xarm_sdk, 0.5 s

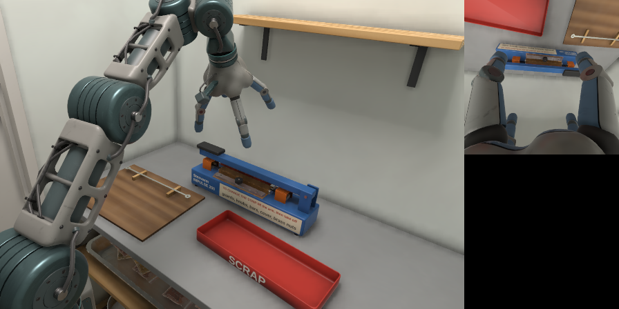R 540 -146 330, 46 9 -89, 53 77 35, 160, tips 0 -93 158, 93 0 158, 0 93 158, -93 0 158. Base. Camera -69 -572 587, 74 51 -44, 60 -80 6
arm.set_servo_cartesian([539.6, -145.7, 330.2, 158.5, 17.8, 138.5])
arm.set_gripper_position(850)
arm.move_thumb(0.0, -93.4, 157.8)
arm.move_index(92.7, 0.0, 157.7)
arm.move_middle(0.0, 92.7, 157.5)
arm.move_ring(-92.8, 0.0, 157.5)
base.move(0.0, 0.0, 0.0)

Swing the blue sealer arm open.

arm.set_servo_cartesian([598.0, -140.4, 251.6, 168.1, 9.5, 137.8])
arm.move_thumb(0.0, -93.9, 157.8)
arm.move_index(93.3, 0.0, 158.0)
arm.move_middle(0.0, 93.1, 157.9)
arm.move_ring(-93.2, 0.0, 157.9)
